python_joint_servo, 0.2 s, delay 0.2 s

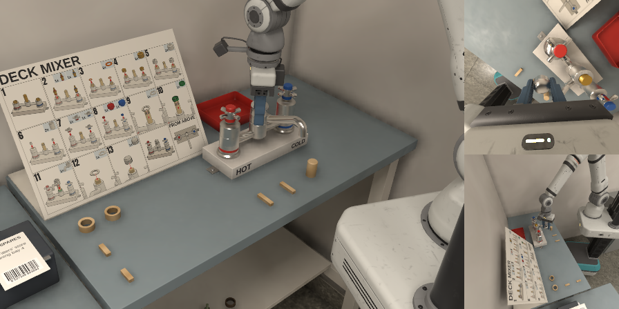R joints -31 25 115 1 41 -42, 460 244 159, -1 1 -100, 95 -31 -1, 33. Torso joints 521. Camera -453 610 725, 78 -27 -57, -29 -95 4
arm.servo_j([-0.542, 0.431, 2.005, 0.017, 0.713, -0.728])
arm.gripper.move(0.033)
torso.move(0.521)

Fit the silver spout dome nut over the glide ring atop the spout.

arm.servo_j([-0.417, 0.503, 1.819, 0.009, 0.824, -1.238])
arm.gripper.move(0.027)
